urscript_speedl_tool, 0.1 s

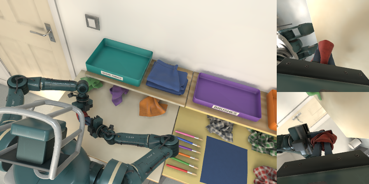R -234 995 545, -76 22 61, -10 89 -45, 10. L -256 1025 556, -7 87 -49, 64 41 65, 13. Base. Camera 1167, 5 80 60, 100 -7 0

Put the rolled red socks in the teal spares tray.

speedl(in_tool([-0.002, 0.001, -0.029, 0.00, 0.00, 0.00]), a=5) # right
rq_move(230) # right
speedl(in_tool([0.000, 0.000, 0.000, 0.00, 0.00, 0.00]), a=5) # left
rq_move(239) # left
set_base([0.000, 0.000, 0.00])
